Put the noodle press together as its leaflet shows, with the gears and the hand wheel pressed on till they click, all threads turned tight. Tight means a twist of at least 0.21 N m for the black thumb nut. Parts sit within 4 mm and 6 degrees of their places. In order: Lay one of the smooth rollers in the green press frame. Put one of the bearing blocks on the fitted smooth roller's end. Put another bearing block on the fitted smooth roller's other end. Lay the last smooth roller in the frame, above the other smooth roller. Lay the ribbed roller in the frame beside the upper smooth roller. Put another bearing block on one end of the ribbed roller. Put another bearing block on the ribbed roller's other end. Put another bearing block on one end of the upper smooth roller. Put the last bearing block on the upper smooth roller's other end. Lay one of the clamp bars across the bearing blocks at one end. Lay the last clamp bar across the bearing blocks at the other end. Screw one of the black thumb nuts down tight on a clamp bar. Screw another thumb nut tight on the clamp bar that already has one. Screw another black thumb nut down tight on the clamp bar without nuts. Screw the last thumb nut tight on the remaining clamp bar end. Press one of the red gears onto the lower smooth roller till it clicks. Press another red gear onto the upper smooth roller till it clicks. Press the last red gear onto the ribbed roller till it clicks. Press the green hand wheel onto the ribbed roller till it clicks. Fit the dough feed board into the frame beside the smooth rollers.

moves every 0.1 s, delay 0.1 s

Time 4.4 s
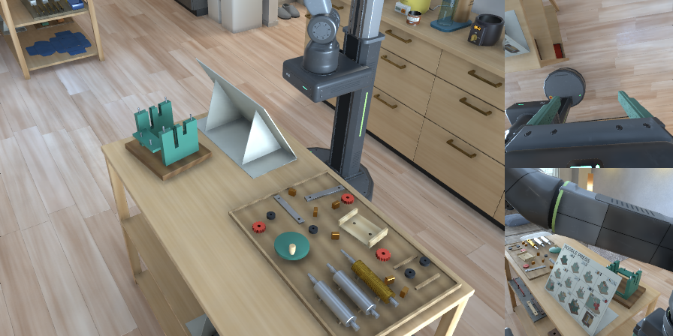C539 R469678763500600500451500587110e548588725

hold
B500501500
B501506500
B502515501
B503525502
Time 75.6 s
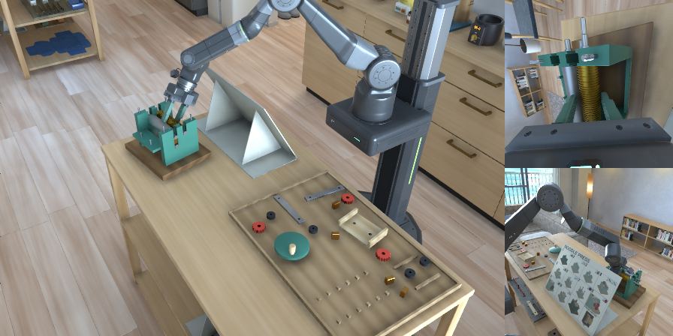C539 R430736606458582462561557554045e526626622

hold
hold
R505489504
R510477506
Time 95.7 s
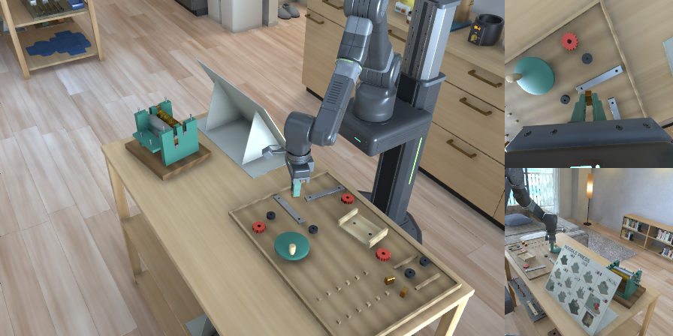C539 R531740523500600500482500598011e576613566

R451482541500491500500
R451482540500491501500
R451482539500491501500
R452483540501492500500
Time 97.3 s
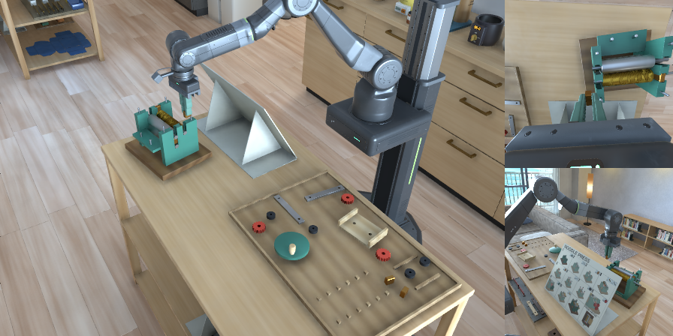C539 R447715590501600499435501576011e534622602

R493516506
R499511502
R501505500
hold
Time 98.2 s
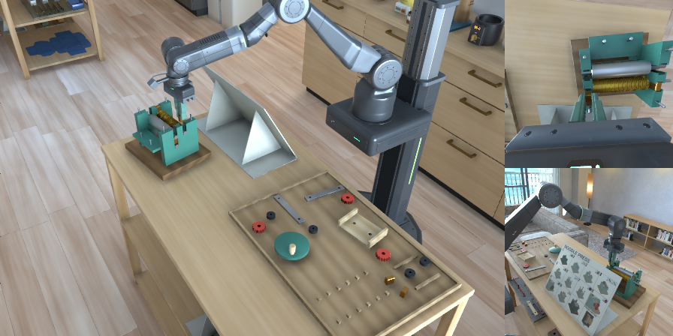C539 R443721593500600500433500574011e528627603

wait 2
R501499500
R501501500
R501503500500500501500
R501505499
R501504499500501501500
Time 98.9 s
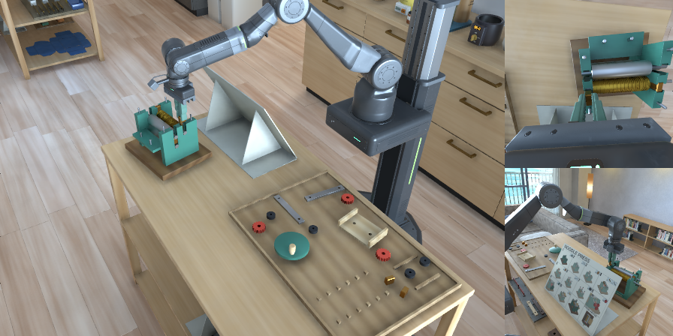C539 R443723593500600500433500574011e528627603

R501504500
R501504500
R501505500
R501505500
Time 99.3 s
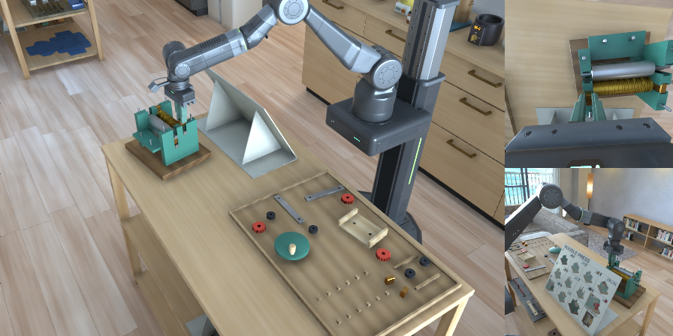C539 R443725593499600500434499575011e528628603

R501505500
R501503500
R501501500
hold
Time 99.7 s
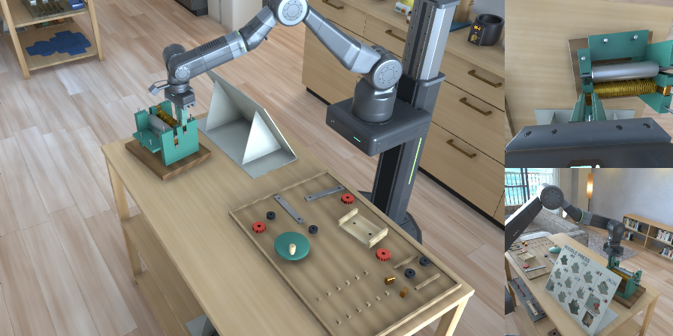C539 R443727593499600500434499575011e527629603

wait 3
R502499499
hold
hold
R501499500500500500510
hold
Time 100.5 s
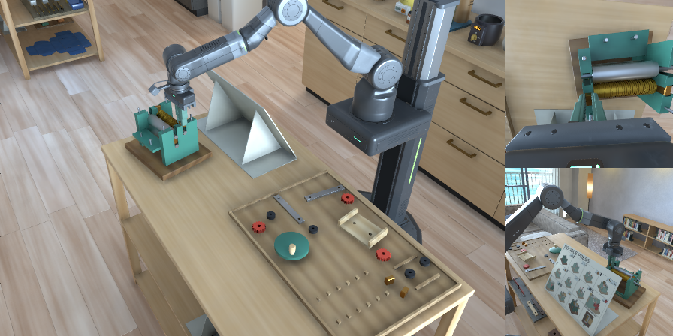C539 R443727593499600500434499575011e527629602

hold
hold
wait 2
R505488497
R510479492
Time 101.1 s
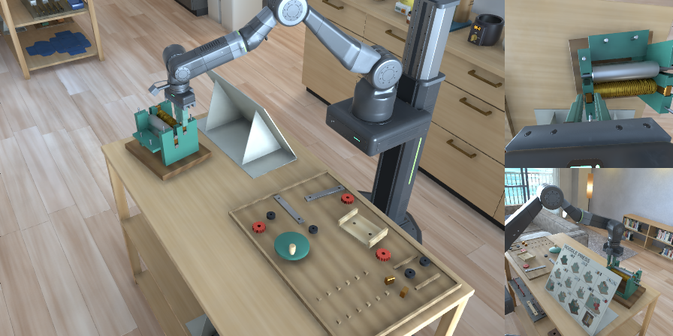C539 R443727593499600500434499575021e527629602

R523479480500501500500
R536487468500503500507
R544495460500503500500
R547501459500503500500
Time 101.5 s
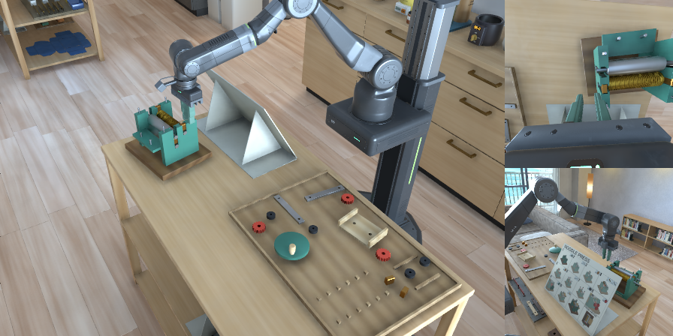C539 R450720586499600500435499576021e535621599

R548506458500503500500
R548507457500504500500
R548508457499504499500
R548508457499503499500
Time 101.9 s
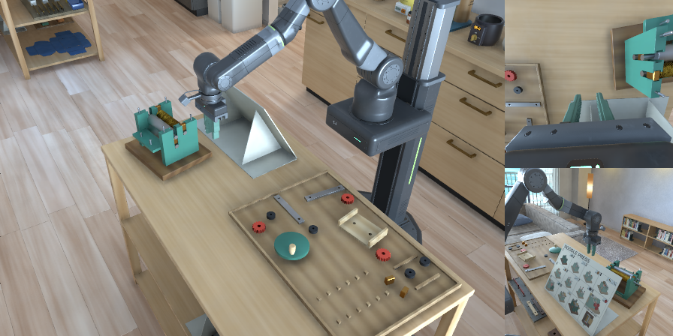C539 R473722566499600501439499580028e547614591

R548507458500503500500
R549507457500503500500
R549508458499503499500
R548508458499504499500
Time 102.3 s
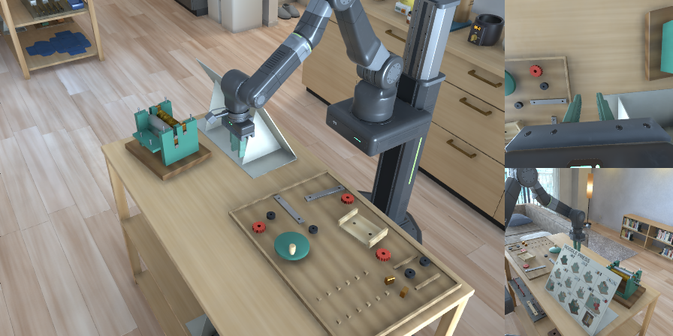C539 R494726547499600501444499583028e558610583

R547507458500504500500
R548508457500503500500
R548508457499503500500
R548508458499503499500
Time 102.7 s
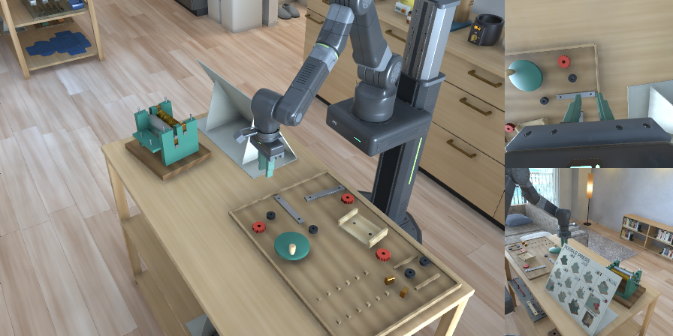C539 R515730528499600501448499585028e569610573

R548507459499503499500
R547508458499504500500
R547508458500504500500
R548508458500503499500
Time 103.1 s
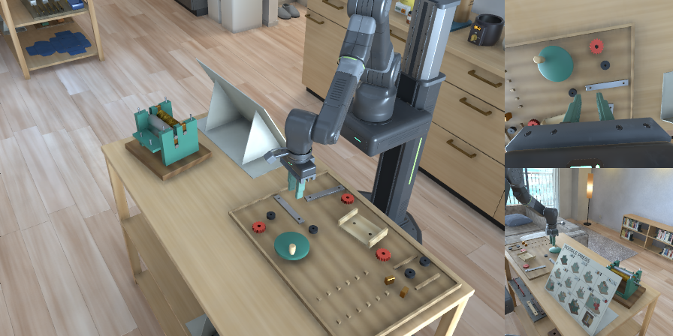C539 R535733509499600500453499588028e579613563

R548507458499503499500
R548507458499503500500
R547508459499503500500
R547508459499504499500
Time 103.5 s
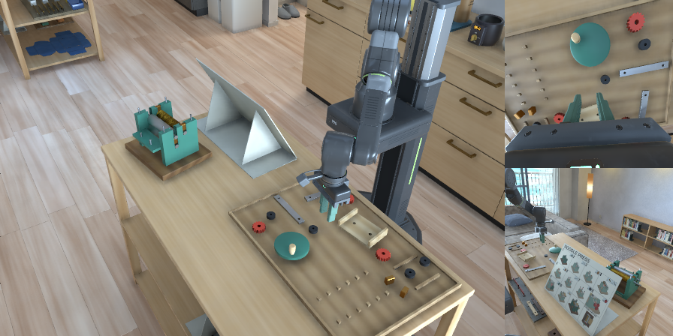C539 R556737490499600500457499590028e590619553

R547507458499504499500
R547507459500503500500
R545508461500503500500
R542508464499503500500
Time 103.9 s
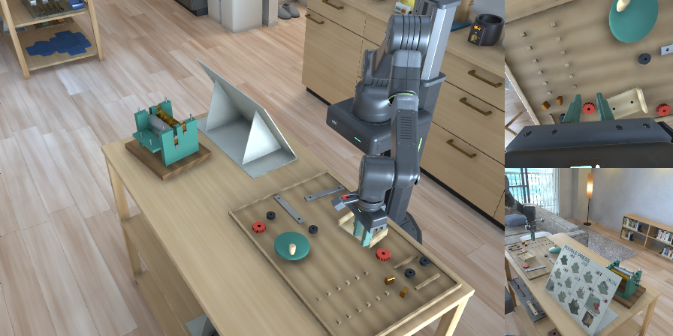C539 R577741472499600501462499593028e601628543

R533508471
R524507480499501499500
R514507488499501499500
R507507495
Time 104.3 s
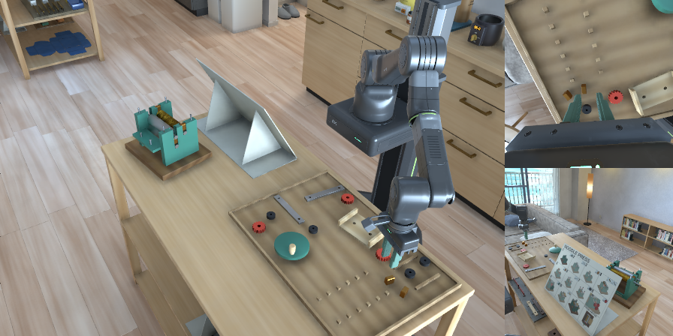C539 R592745459500600500465500594028e609638536

R503504499
hold
hold
hold
hold
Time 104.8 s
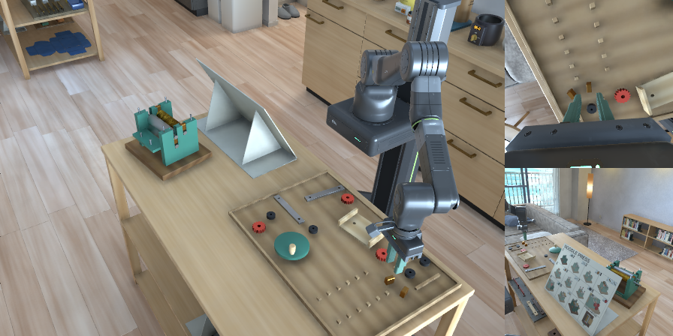C539 R594747457500600500466500594028e610640535

hold
hold
R499498502
hold
R500499502
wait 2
R501510501500501500500
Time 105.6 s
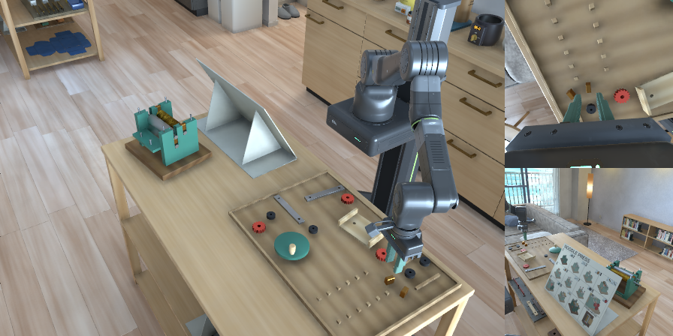C539 R594747457500600500466500594028e610640535

R501521501
R501526501
R501523501
R500518501
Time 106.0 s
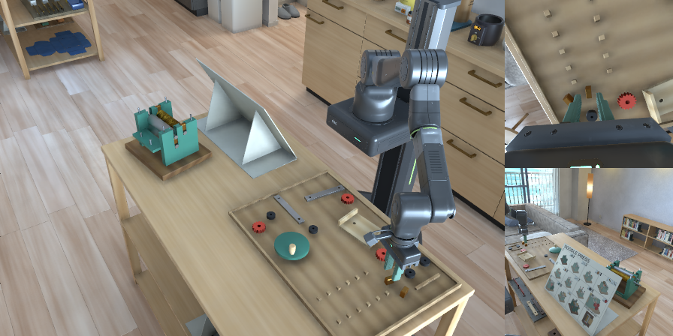C539 R594756457500600500467500594028e610644533

R500511501
R500505502
hold
R500499501
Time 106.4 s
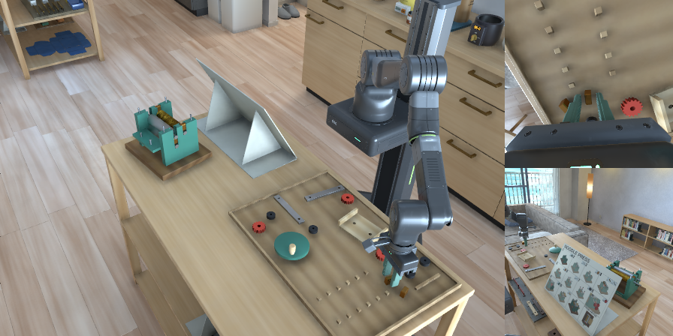C539 R594761457500600500467500594028e610648531

R500499501500500500472
hold
hold
hold
hold
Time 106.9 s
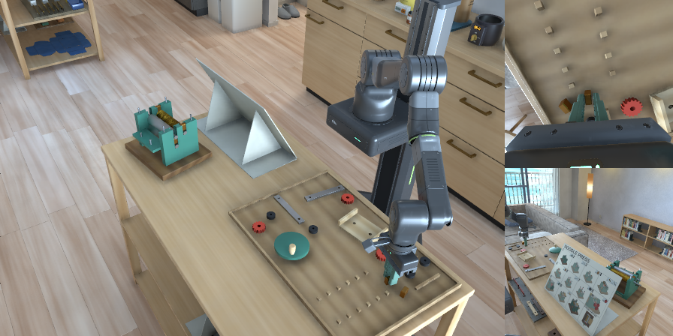C539 R594761457500600500467500594011e610648531

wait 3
R498487503
R492476508
R479472519500499500500
R466474530500498500500
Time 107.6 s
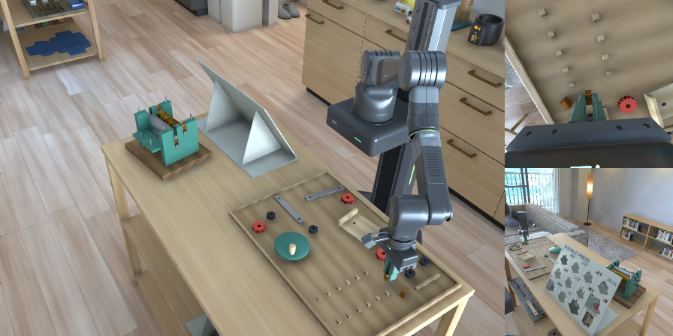C539 R593757458500600500466500594011e609644533

R456478537500497500500
R453483540500496500500
R452486541501496500500
R451487542501497501500
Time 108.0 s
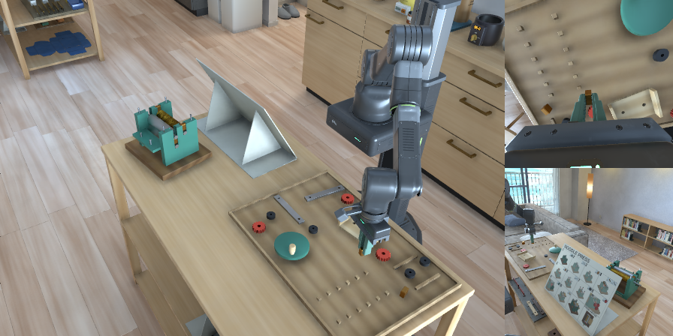C539 R575747473500600499462501593011e599630542

R450488543500497501500
R450488543500496500500
R450488543500496500500
R450488543501497501500
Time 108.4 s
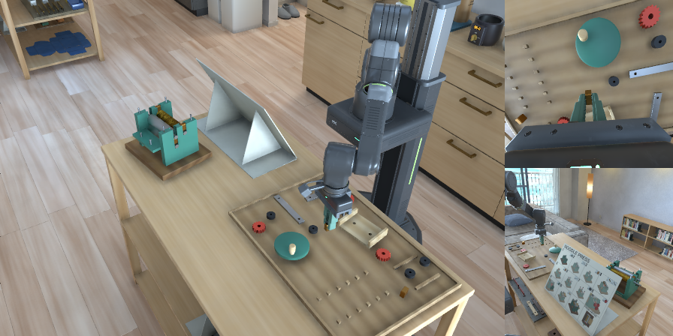C539 R553742491500600499457501590011e587621552

R450488542501497501500
R450487542500497500500
R450487542500497500500
R450488543500496501500
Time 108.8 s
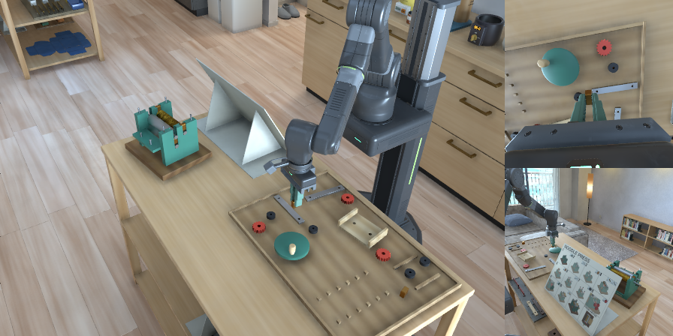C539 R531737509500600500453500588011e576616562

R451488543501496501500
R451488542501497500500
R450488542500497500500
R450488543500496500500
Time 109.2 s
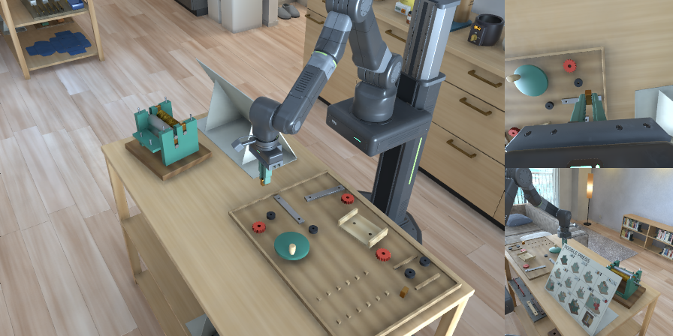C539 R509732527500600500448500585011e564614572

R450488543500496501500
R451488542500497501500
R451488542500497500500
R450488542501497500500
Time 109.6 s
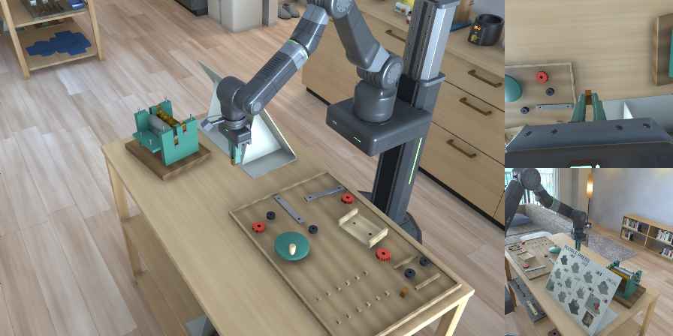C539 R486727545500600499443501582011e553615581

R450488542501497501500
R451488541500496501500
R451488541500496501500
R452490541500497500500
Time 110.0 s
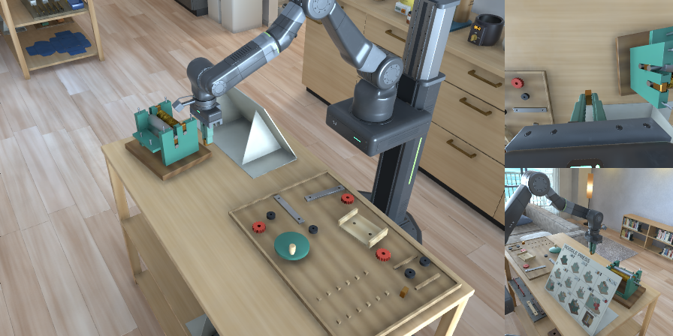C539 R464722563500600500439500579011e542619590

R454491540500497500500
R456493537500497501500
R465497530500497501500
R475502522
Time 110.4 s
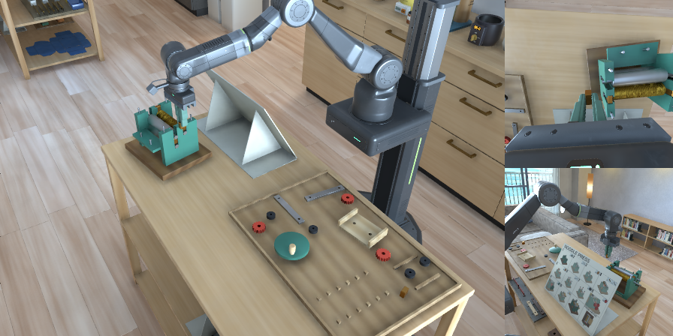C539 R443718581500600499435501576011e529629597

R487506512
R496508504
hold
R501501500
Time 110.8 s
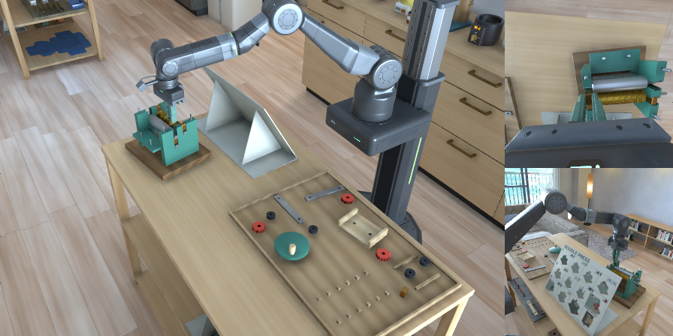C539 R436720587500600499434501575011e524635600

hold
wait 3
R502499499
R503499498
hold
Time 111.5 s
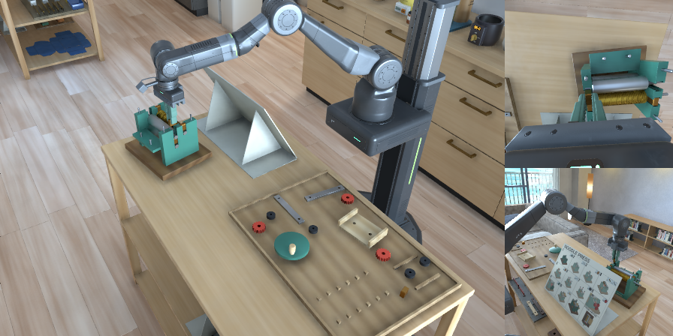C539 R436721587500600500434500575011e524635600

hold
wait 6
R501500500
R502502501501499501500
R502504501
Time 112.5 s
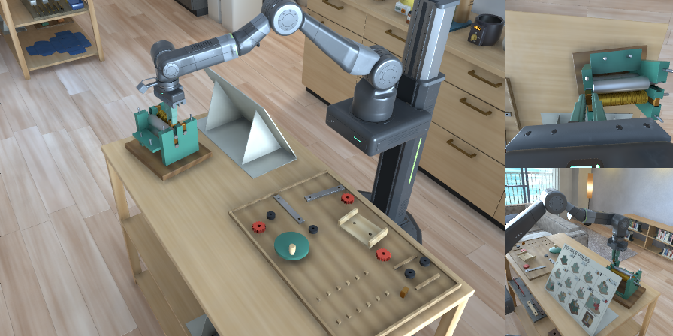C539 R436722586500600500434500575011e524635600

R502504500501499501500
R501505500
R501504500
R501504500
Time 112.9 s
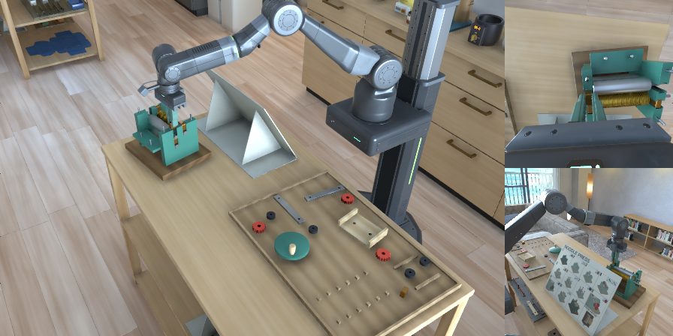C539 R436724587499600501433499574011e524635599

R501504500
R501505500
R501504500
hold
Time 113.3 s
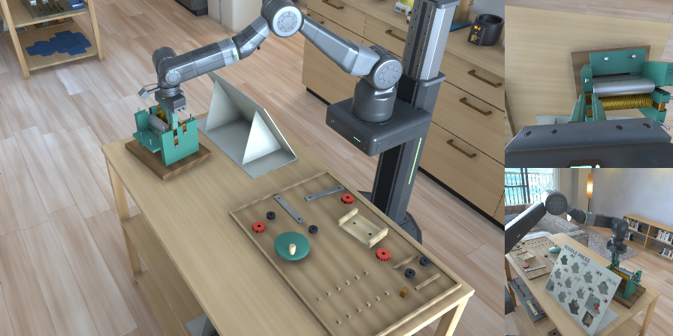C539 R436727587499600501433499574011e523636599

hold
hold
R502499500500500500510
hold
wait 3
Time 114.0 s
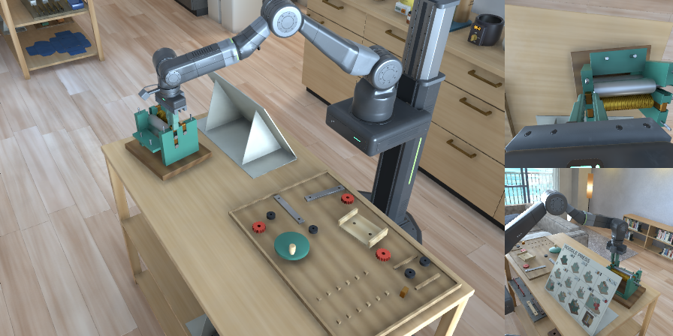C539 R436727587499600501433499574021e523636599

hold
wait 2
R504488498
R510478493
R525478481498500502500
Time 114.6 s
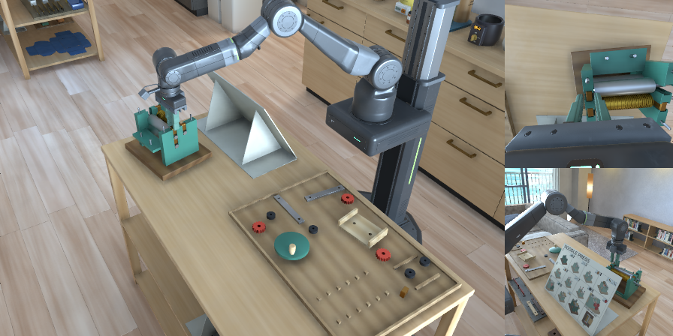C539 R437725586499600501433499574021e524635599

R539487470498499502500
R548493463498499503500
R550500460497499503507
R552504460497499502500
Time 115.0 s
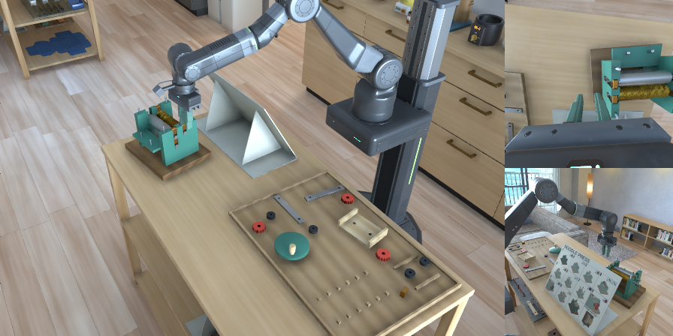C539 R451719575496600498432498574021e536622595

R552506460497499502500
R552506459497498503500
R552505459497498503500
R552506460497499502500
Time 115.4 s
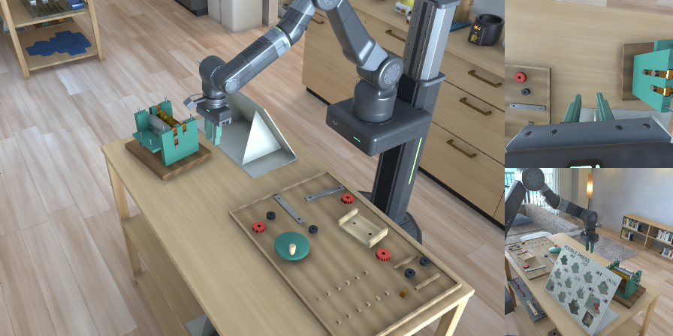C539 R474722557492599494431499572028e551612589

R552506460497499502500
R552506460497499502500
R552506460496499502500
R552506460496499503500
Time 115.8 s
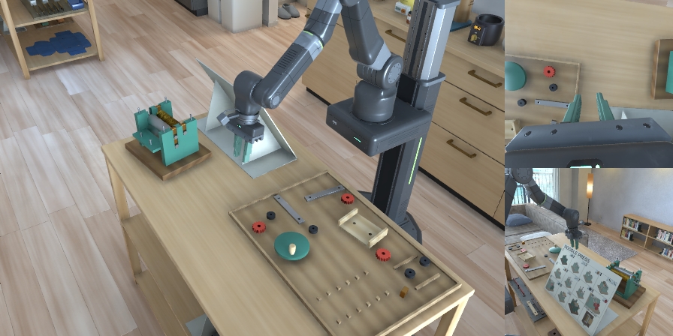C539 R496725539488599490430499571028e564607583

R552506460497498503500
R552505460497498502500
R551506460497499502500
R551506460496499502500
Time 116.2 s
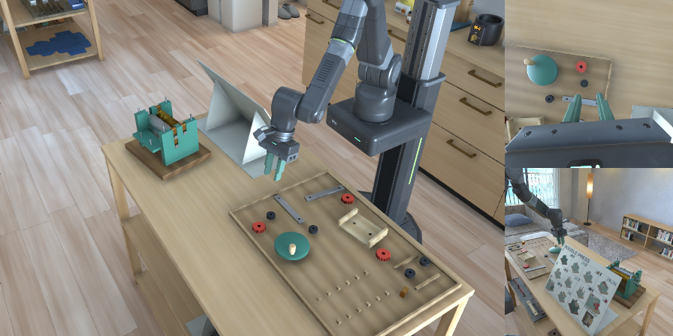C539 R519727521484598485429499570028e576605576

R552506460496498502500
R552506461497498503500
R551506461497499503500
R552506460496499502500
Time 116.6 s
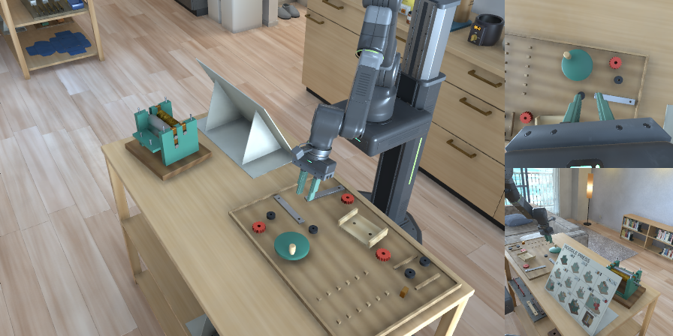C539 R542730504480596481427499569028e589607567

R552505460496499502500
R551505461496498502500
R551506461496498502500
R551506460497499502500
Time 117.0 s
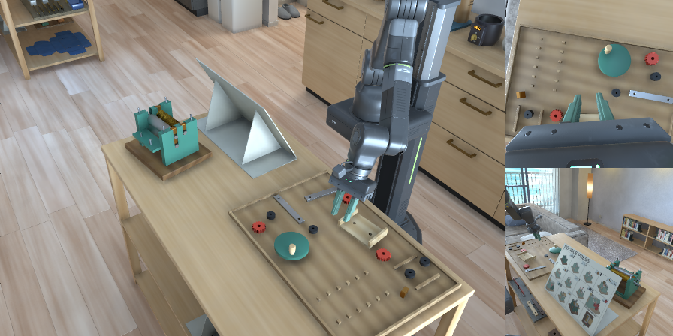C539 R564733486477594476426499567028e601611559

R551506461497499502500
R551506462496499502500
R550506462496498502500
R548508463497498502500
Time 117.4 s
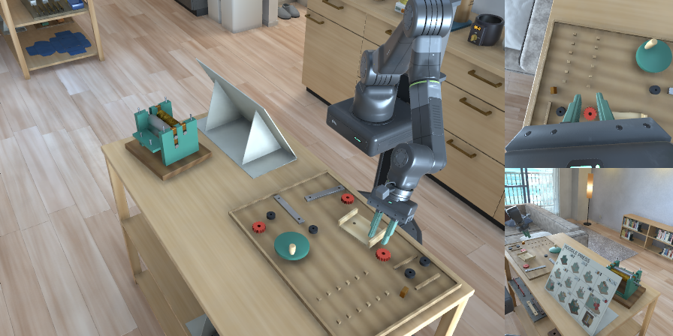C539 R587736468474592471425500567028e614619551

R543511467497499502500
R529516477
R514520487498499501500
R503517494
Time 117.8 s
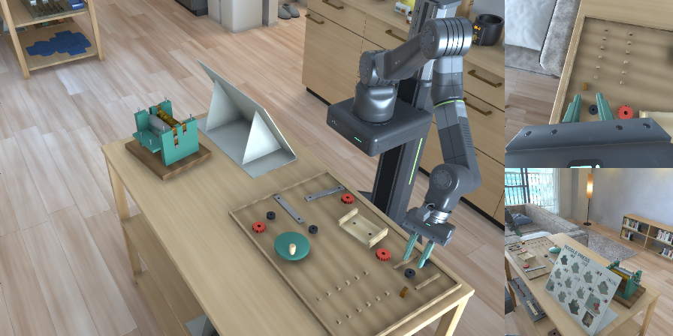C539 R605742454471590468424500565028e624629543

R499511497
R498505500
R499501501
hold
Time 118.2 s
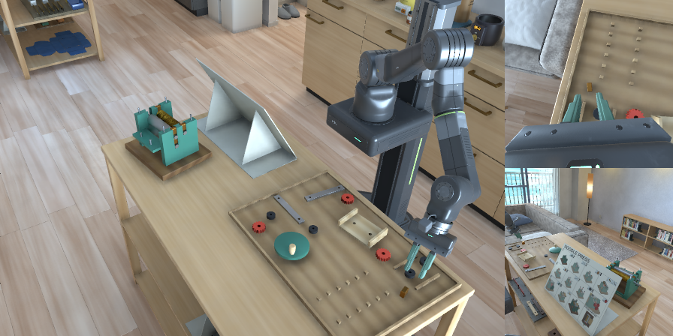C539 R606748452471590466424500565028e625634540

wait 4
R499499502
R498499502
hold
hold
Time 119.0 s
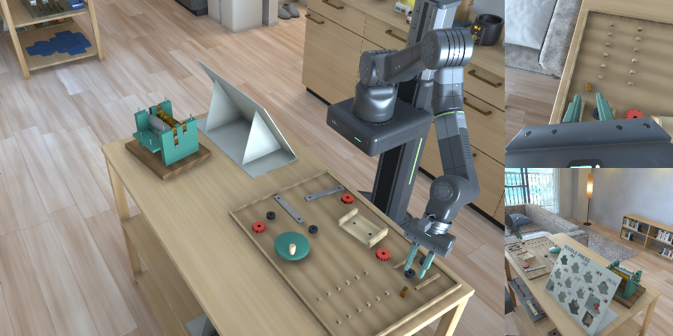C539 R605748452471590466424500565028e625634540

hold
R497509497
R494519493500501499500
R492524492
R492521492500500500500
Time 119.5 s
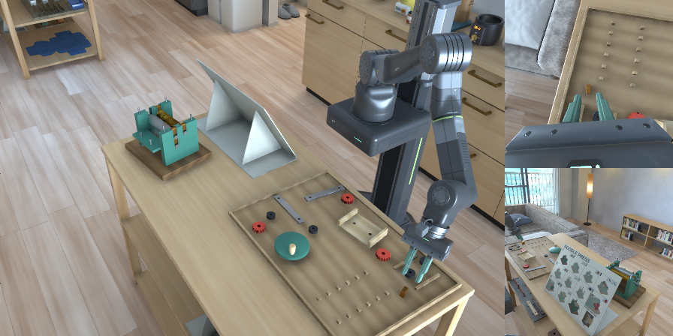C539 R604752451472590467424500565028e624637538

R494516495
R496510497
R498504499
hold
